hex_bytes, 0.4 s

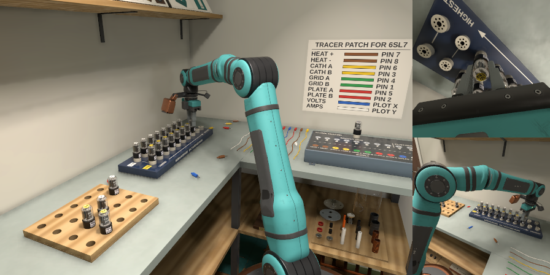R -79 416 1431, 0 100 0, 54 0 -84, 28. Base. Camera 514, 0 33 95, 100 2 0

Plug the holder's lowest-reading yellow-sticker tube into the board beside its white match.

8077FB846800800800FFF800800800
